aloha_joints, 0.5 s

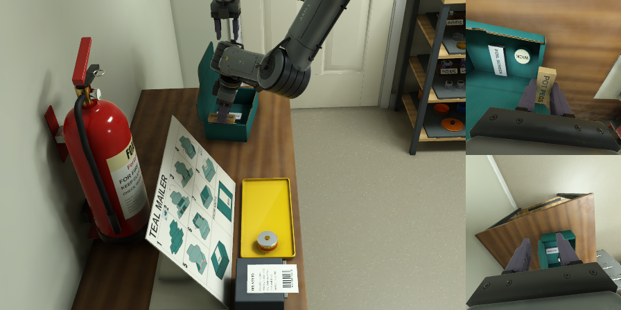R joints 7 -11 19 95 -44 -103 -64, 451 -236 220, 0 6 -100, -100 1 0, 50. L joints 26 24 -64 85 -45 -59 104, 412 87 111, 25 -1 -97, 4 100 0, 29. Torso joints 762. Base. Camera 99 1301 1025, 18 -74 -65, -98 -18 -7
[0.453, 0.422, -1.124, 1.479, -0.785, -1.036, 1.812, 0.31, 0.124, -0.192, 0.330, 1.665, -0.760, -1.802, -1.121, 0.54, 0.762, 0.000, 0.000, 0.000]

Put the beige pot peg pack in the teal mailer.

[0.533, 0.032, -1.226, 1.132, -0.666, -1.107, 1.797, 0.28, 0.124, -0.192, 0.330, 1.664, -0.760, -1.801, -1.120, 0.54, 0.763, 0.000, 0.000, 0.000]
